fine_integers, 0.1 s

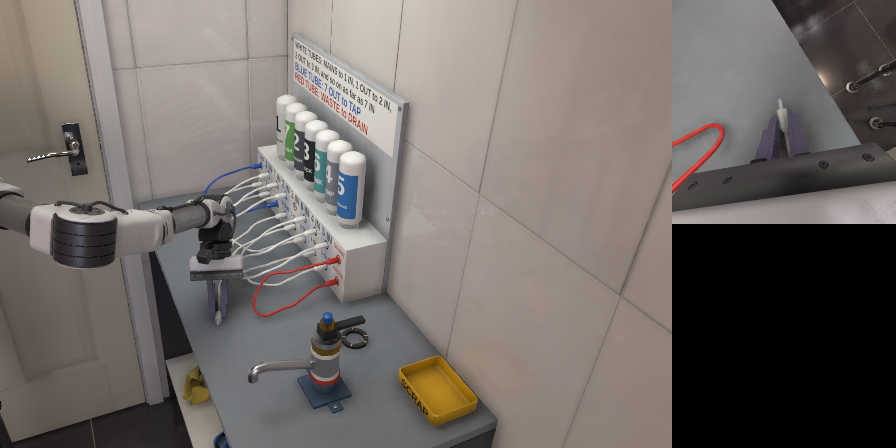R 661 -190 15, -15 -44 -89, -95 32 0, 13. Base. Camera 421 -1169 856, 40 75 -52, 90 -44 5
66106,-18981,1528,15922,-22099,3924,1266,0,0,0

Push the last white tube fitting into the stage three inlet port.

66176,-19032,1328,15946,-22123,3932,39,-8,0,1
